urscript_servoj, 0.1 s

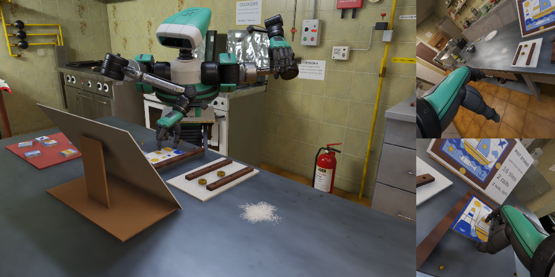R joints 115 16 -112 102 66 -101 130, 521 -60 45, 13 -12 -98, 68 -71 18, 38, tips 15 11 125, 15 82 126, 7 44 73, -10 40 64, -21 39 58. L joints 103 99 -46 125 96 -88 29, 379 366 307, 16 0 -99, -99 0 -16, 96, tips 15 12 123, 21 -106 124, 4 -106 125, -13 -107 122, -28 -104 102. Torso joints 216. Base. Camera 1627 68 468, -94 2 -34, 3 100 -1
servoj([2.0084, 0.2770, -1.9480, 1.7723, 1.1435, -1.7598, 2.2722]) # right
rq_move(155) # right
set_thumb([0.015, 0.011, 0.125]) # right
set_index([0.015, 0.082, 0.126]) # right
set_middle([0.007, 0.044, 0.073]) # right
set_ring([-0.010, 0.040, 0.064]) # right
set_little([-0.021, 0.039, 0.058]) # right
servoj([1.7907, 1.7214, -0.7991, 2.1874, 1.6700, -1.5428, 0.5077]) # left
rq_move(0) # left
set_thumb([0.015, 0.012, 0.123]) # left
set_index([0.021, -0.106, 0.124]) # left
set_middle([0.004, -0.106, 0.125]) # left
set_ring([-0.013, -0.107, 0.122]) # left
set_little([-0.028, -0.104, 0.102]) # left
set_torso([0.216])
set_base([0.000, 0.000, 0.0000])

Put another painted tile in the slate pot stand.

servoj([2.0292, 0.3024, -1.9181, 1.7880, 1.1695, -1.7730, 2.2466]) # right
rq_move(159) # right
set_thumb([0.015, 0.012, 0.125]) # right
set_index([0.015, 0.083, 0.126]) # right
set_middle([0.007, 0.044, 0.074]) # right
set_ring([-0.010, 0.040, 0.065]) # right
set_little([-0.021, 0.039, 0.059]) # right
servoj([1.7912, 1.7214, -0.7985, 2.1885, 1.6704, -1.5435, 0.5085]) # left
set_base([0.000, 0.000, 0.0001])
